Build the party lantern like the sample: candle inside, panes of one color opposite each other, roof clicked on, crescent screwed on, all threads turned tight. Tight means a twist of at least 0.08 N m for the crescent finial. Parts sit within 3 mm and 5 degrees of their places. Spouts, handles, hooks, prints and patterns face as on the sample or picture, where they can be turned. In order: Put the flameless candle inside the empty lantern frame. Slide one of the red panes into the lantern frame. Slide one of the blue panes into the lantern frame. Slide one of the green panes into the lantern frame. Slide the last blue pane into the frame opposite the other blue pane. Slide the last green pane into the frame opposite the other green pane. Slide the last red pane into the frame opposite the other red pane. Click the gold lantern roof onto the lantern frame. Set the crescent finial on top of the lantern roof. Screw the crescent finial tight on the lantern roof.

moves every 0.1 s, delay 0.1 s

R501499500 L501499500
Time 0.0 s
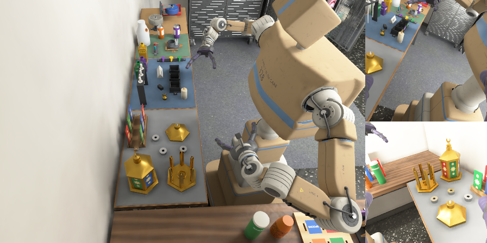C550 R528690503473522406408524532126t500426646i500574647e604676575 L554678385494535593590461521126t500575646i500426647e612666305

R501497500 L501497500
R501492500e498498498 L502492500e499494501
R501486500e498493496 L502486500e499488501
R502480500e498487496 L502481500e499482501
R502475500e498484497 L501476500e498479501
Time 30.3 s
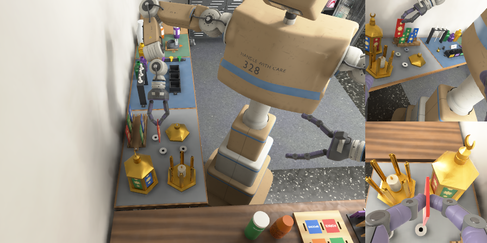C550 R478698413498570429400498501000t500494645i500508646e472624517 L599655365427536559546461580126t500575646i500426647e698646355

R507500488
R508501489
R508500487500500501500
R509500486e498532481
R510500485e506551482
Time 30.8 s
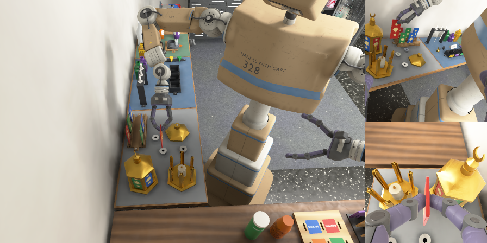C550 R482697406497570429400497502000t500494645i500508646e471629511 L599655365427536559546461580126t500575646i500426647e698646355

R510501483500501500500e514567477
R509500478499502500500e519570467
R511500476e522563458
R512500475500502501500e518546454
R514502474
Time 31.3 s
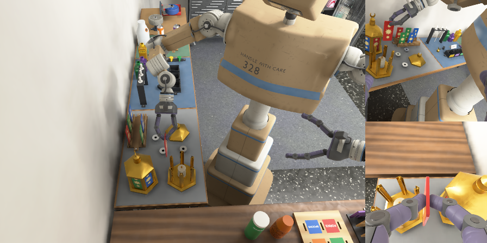C550 R487698394496570429400498503000t500494645i500508646e478658501 L599655365427536559546461580126t500575646i500426647e698646355

R511505481500501501500
R505507491
R501505499
hold
hold
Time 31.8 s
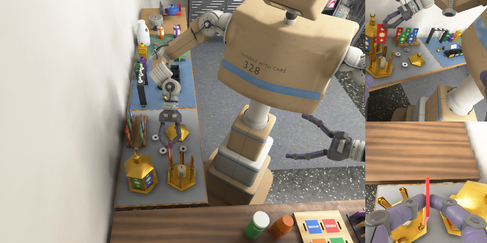C550 R491701387495570429400497505000t500494645i500508646e482666491 L599655365427536559546461580126t500575646i500426647e698646355

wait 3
R501499502
R501498502
hold
hold
R501503502498500500500
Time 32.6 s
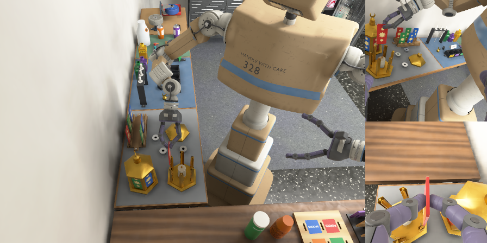C550 R491701387495570429400497505000t500494645i500508646e482666491 L599655365427536559546461580126t500575646i500426647e698646355

R502506502
R501508502498500500500
R500511502
R500519502
R500529502
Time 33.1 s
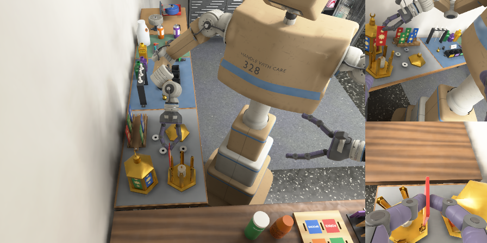C550 R491705387495568427400497504000t500494645i500508646e486670495 L599655365427536559546461580126t500575646i500426647e698646355

R501539502
R501545502
R501544502
R500538502t500519490i500470482
R501527502
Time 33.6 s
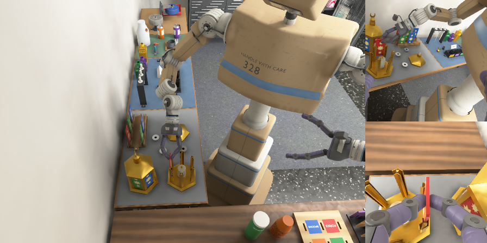C550 R491727387495569427400497504000t500494645i500508646e496677498 L599655365427536559546461580126t500575646i500426647e698646355

R501516502
R501509502
R501504502
R500502502
hold
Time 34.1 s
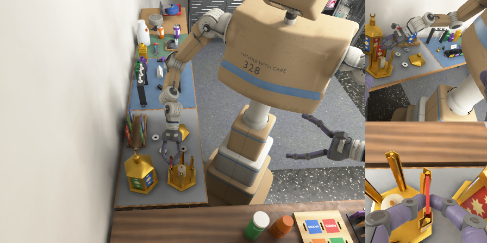C550 R491734387495568427400497504000t500494646i500508646e498679498 L599655365427536559546461580126t500575646i500426647e698646355

hold
hold
Rt500510495i500484492
R501497502t500501500i500499500
R501491502t500498500i500502500e493497490
R500485503t500496500i500504500
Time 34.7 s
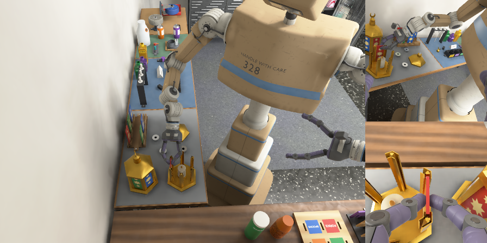C550 R491733387495568427400497504000t500493646i500510647e498679498 L599655365427536559546461580126t500575646i500426647e698646355

R496479507502500500500t500491499i500507499
R491478515505500499500t500491500i500507500
R485487528508499499500t500494500i500504500
R478495539509498499500
R473499546510498499500
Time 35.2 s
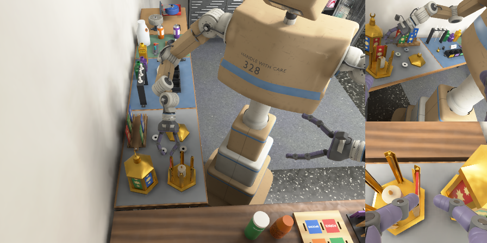C550 R485724398496575434400498503017t500483646i500516646e488669503 L599655365427536559546461580126t500575646i500426647e698646355

R471500549511498499500
R472500549512499499500
R472500549511499500500
R472500550511499500500
R472500550511499499500
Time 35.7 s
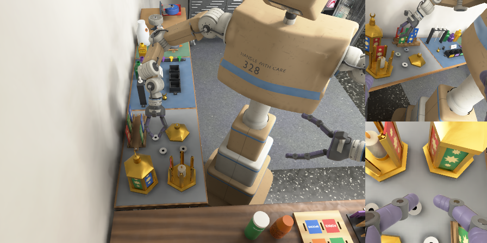C550 R470724424499587451400498500017t500483646i500516646e479652514 L599655365427536559546461580126t500575646i500426647e698646355

R472499551511499499500
R473499552512499500500e490474502
R474499551512499500500
R474500550511499500500
R480505541510499500500
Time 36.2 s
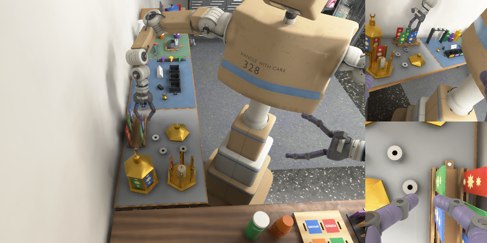C550 R455725449501595469400500497017t500483646i500516646e475634518 L599655365427536559546461580126t500575646i500426647e698646355

R485511532510499501500
R493518520507499501500
R498522511
R501519506
R502512503
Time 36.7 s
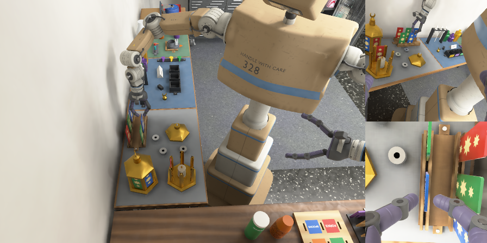C550 R450733458502598479400501495017t500483646i500516646e475639517 L599655365427536559546461580126t500575646i500426647e698646355

hold
hold
hold
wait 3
R502499502
hold
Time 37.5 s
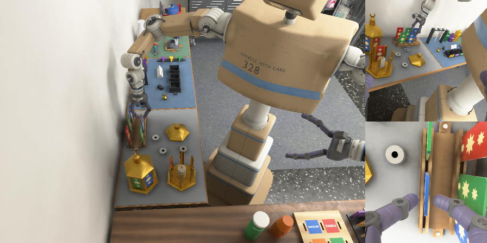C550 R450735457501598479400500495017t500483646i500516646e476642516 L599655365427536559546461580126t500575646i500426647e698646355

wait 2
R502500503t500504500i500496500
R502501504
R502501504t500504500
R502501503t500504500i500496500
Rt500504500i500496500
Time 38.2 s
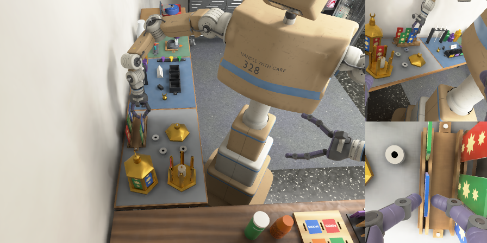C550 R450736458501598479400500495009t500487646i500513646e476643516 L599655365427536559546461580126t500575646i500426647e698646355

R502497503t500504500i500496500
R502490504t500504500i500496500
R502482504t500504500i500496500
R504468502501498500500t500503499i500495498
R507456499501495500500t500510494i500483491
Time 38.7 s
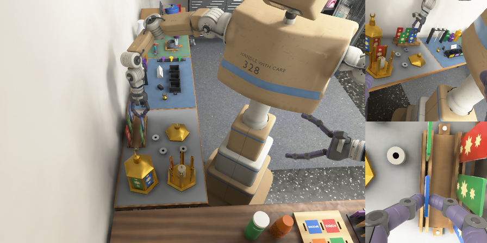C550 R450730457501598479400500495001t500492646i500510647e475637517 L599655365427536559546461580126t500575646i500426647e698646355

R511451493500490500500t500517490i500473484
R514451488499486501500t500519488i500471482e492493487
R514460487499486501500t500519489i500472483e493503484
R513468487500488500500e493511480
R512473485499489500500t500518490e491509476
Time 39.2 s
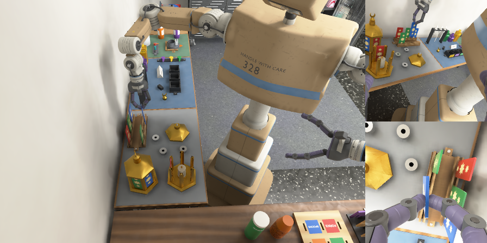C550 R455707450505598480403499474000t500493645i500508646e472628514 L599655365427536559546461580126t500575646i500426647e697646355

R514477482499488500500e489502472
R516481479499486500500e488499468
R517485476499484500500e488500464
R518492473499482501500e488499460
R520497472499482501500e490503458
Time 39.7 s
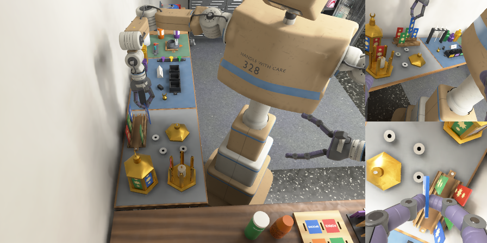C550 R464698438510598481414499450000t500493645i500508646e467625504 L599655365427536559546461580126t500575646i500426647e698646355

R520498472499482500500e491503455
R521499472499481499500e493501454
R521499472499481500500e495497454
R522499472499481500500e497494453
R523499472499481500500e499491452
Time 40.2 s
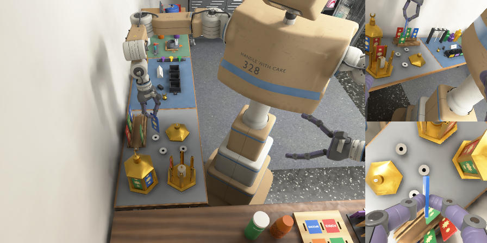C550 R473697424515598485433499425000t500493645i500508646e465624490 L599655365427536559546461580126t500575646i500426647e698646355

R522499473499482500500e502490453
R522499472499481500500e506487452
R522500473499481500500e508487452
R522500473500481500500e511487450
R521499473500481500500e515489450
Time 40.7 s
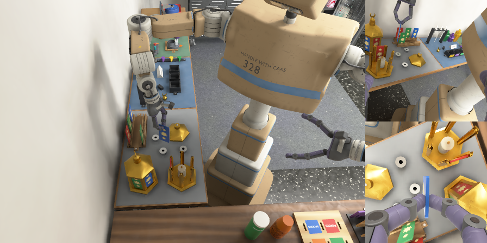C550 R485698407520598491467498406000t500493645i500508646e467616465 L599656365427536559546461580126t500575646i500426647e698646355

R521499473499481500500e518490452
R522499473499481500500e522489452
R522499474499481500500e526492452
R522499474499481500500e530496452
R523500475500481499500e534499452
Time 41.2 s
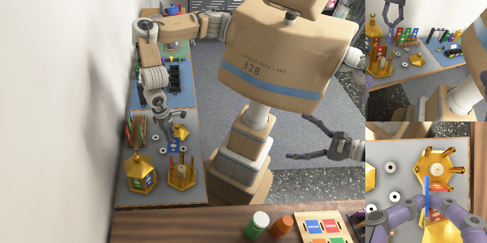C550 R496697391522598498503497400000t500493645i500508646e477611445 L599655365427536559546461580126t500575646i500426647e698646355

R523500476500481499500
R522501476499481500500
R520501479499482500500
R516503486500483499500
R512505492500486499500
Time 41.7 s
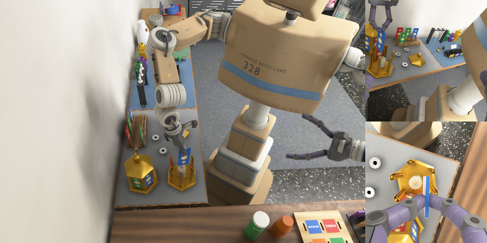C550 R506698378522597505534497406000t500493645i500508646e490610429 L599655364427536559546461580126t500575646i500426647e698646355

R507508499500492500500
R503508504500496500500
hold
R502502507
hold
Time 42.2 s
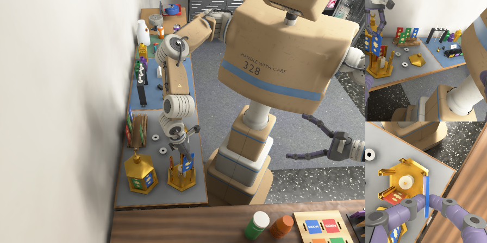C550 R508700373522597508548496412000t500493645i500508646e498612423 L599655365427536559546461580126t500575646i500426647e698646355

hold
R499502507500502500500
R496503507499502500500
R497504507
R500505508500501499500
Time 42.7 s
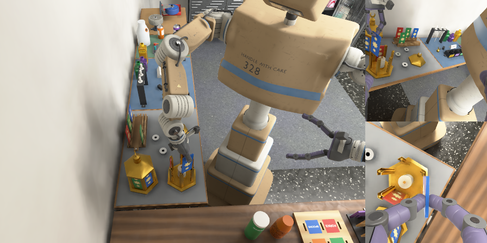C550 R507701373522597506547495412000t500493645i500508646e497612424 L599655364427536559546461580126t500575646i500426647e698646355

R502507507
R502511507
R502520508
R501531509
R500545508
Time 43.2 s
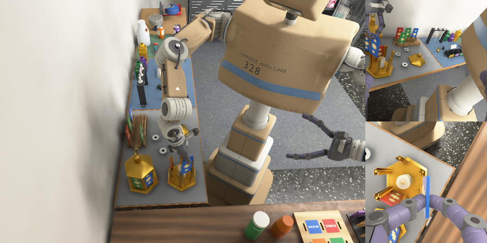C550 R508707373523597506546495411000t500494644i500508645e498618423 L600655365427536559546461580126t500575646i500426647e698646355

R500551508
R500549509
R499543509e531541491
R499533508500501501500e527532493
R499523508
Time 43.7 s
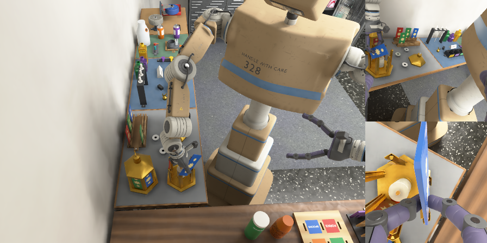C550 R508727373524597507546495411000t500492645i500506644e506633419 L600655365427536559546461580126t500575646i500426647e697646355

R500515509
R500512510i500475487
hold
hold
hold
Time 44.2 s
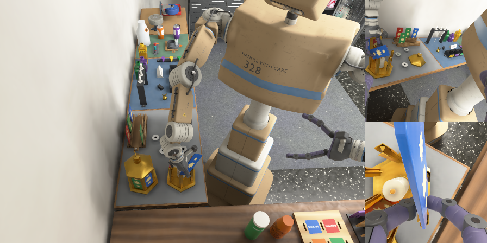C550 R507731372523597507546495411000t500492645i500505643e508635419 L600655365427535559546461580126t500575646i500426647e697646354

R501504511 L499499502t500488500i500512500
R501497511 L497499502499499501500
R501485511 L494500503499499502500t500489500i500511500
R502472511 L491500504499498503500t500493499i500510499
R504461510500502500500 L488499504498497504500t500494500i500511500
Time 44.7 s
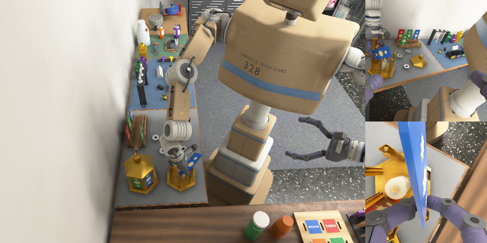C550 R507727372523597507546495411000t500491645i500505644e505632420 L597656364426535558546463581107t500562646i500439647e697647354

R505458510501504500500 L486499503497497505500t500495500i500511500
R505458509501508500500 L482499501497497506500t500494500i500512500
R506459507501511500500e500485501 L478500500498497506500t500493500i500512500
R506462507501513499500 L476500500498497505500t500492500i500512500
R507466506501515499500 L476500501497497505500t500492500i500512500
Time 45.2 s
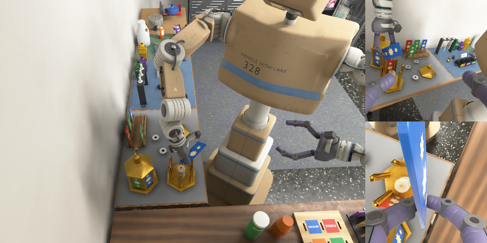C550 R509702372523597502531495405000t500491646i500505644e494616426 L586655363420529552545471585076t500551646i500458647e690653354

R507473506501515500500e503485499 L476500501497497505500t500492500i500512500
R507482506501514500500e507486497 L477501501497497505500t500492500i500512500
R506490504501515499500e504494497 L477503501497496505500t500492500i500512500
R507497503501515499500e503503496 L477507501497496505500t500489500i500512500
R506500504500515499500e504507496 L478509501498497504500t500488500i500510500
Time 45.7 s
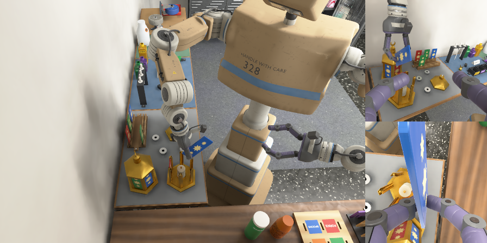C550 R512693371522597496504495400000t500491646i500505644e490610429 L572657362415524547543480588046t500538646i500475647e681660353

R506501504500515499500e504508496 L479512501498497504500t500488500i500505500
R506500503500515500500e505507495 L480513501497497504500t500488500i500504500
R506500503500515500500e505507495 L481515501497497504500t500497499i500502499
R506500503500514500500e505505495 L482515501498497504500t500491497i500517494
R506501502500514500500 L482514500498497504500t500495500i500501500
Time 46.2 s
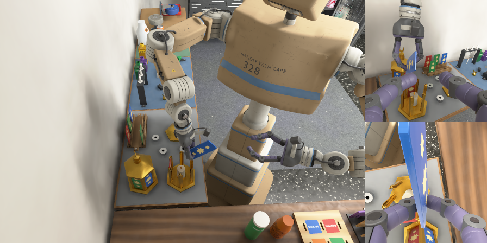C550 R514693371521597490479495402000t500491646i500505644e488611431 L562663362412520542540486590026t500524646i500482646e675665355

R504500502500511500500 L480514500497498504500t500490498i500512496
R503500503500507500500 L480514501497498504500t500500502i500493503
L480513501497497504500t500501501i500494502
L482512501497496504500
L483510501497496505500
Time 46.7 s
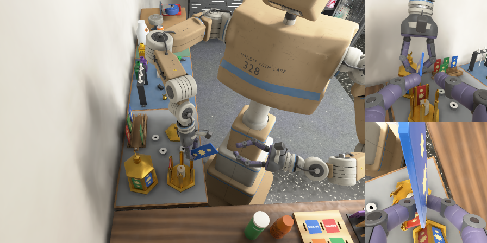C550 R515693370519597487465495406000t500491646i500505644e487613432 L551671361409514538537493593018t500519646i500485646e667671358

L486509501497497505500
L489508501497498504500
L492506501498498503500
L495503501499498502500
L497501502499499501500
